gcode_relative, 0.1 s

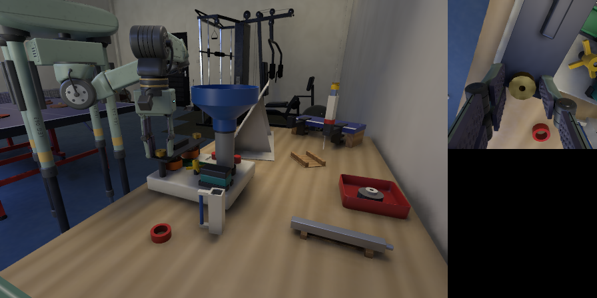R 697 26 123, 0 0 -100, 74 67 -1, 36. Base. Camera 1183 -251 313, -65 68 -34, 73 69 0

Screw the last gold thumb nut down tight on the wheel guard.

G91 G1 X0.3 Y0.3 Z0.4 A-0.4 B0.1 C9.6 S16.4
